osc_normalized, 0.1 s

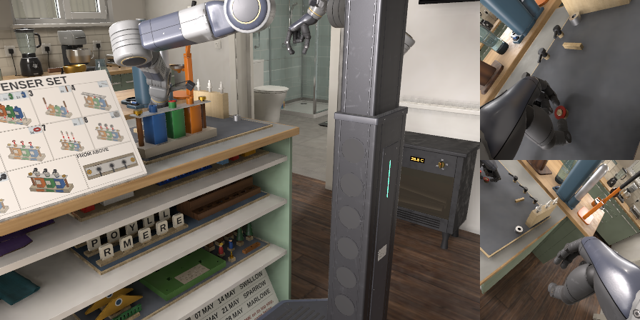R 388 -375 1146, 0 0 -100, 97 26 0, 34, tips 15 22 124, 24 72 126, 6 71 125, -10 40 66, -21 39 59. L 606 107 894, 0 0 -100, -86 50 0, 14, tips 17 -26 107, 17 -67 108, 6 -43 74, -10 -40 66, -21 -39 59. Base. Camera -580 916 1247, 67 -67 -32, -71 -70 -3

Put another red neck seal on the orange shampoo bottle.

[0.000, 0.000, 0.000, 0.000, 0.000, 0.000, 0.28, 0.000, 0.000, 0.000, 0.000, 0.000, 0.000, 0.000, 0.000, 0.000, 0.000, 0.000, 0.000, 0.000, 0.000, 0.000, 0.000, 0.000, 0.000, 0.000, 0.000, 0.000, 0.78, 0.006, -0.015, 0.000, -0.001, 0.009, 0.000, 0.000, 0.000, 0.000, 0.000, 0.000, 0.000, 0.000, 0.000, 0.000, 0.000, 0.000, 0.000]
